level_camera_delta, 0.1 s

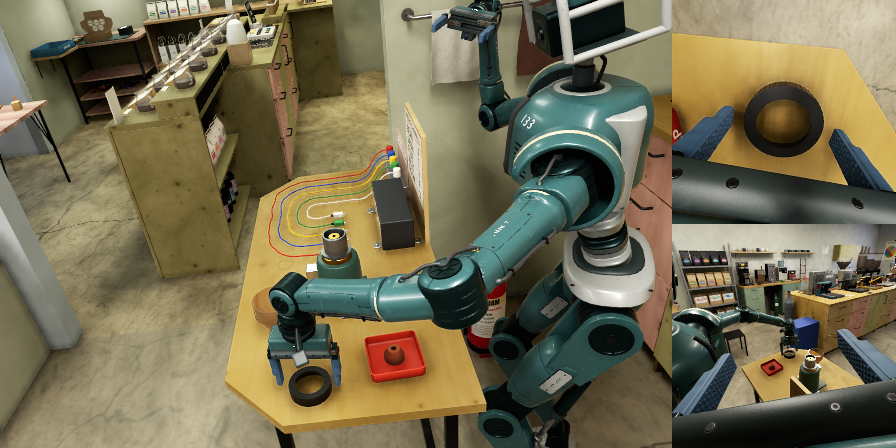R 267 277 1321, -53 7 -85, -84 -21 50, 110. L -148 765 714, 0 100 -1, -99 0 11, 104. Base. Camera 798, -6 51 86, 99 12 0

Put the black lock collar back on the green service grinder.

R500500500 L500516500 B500500500
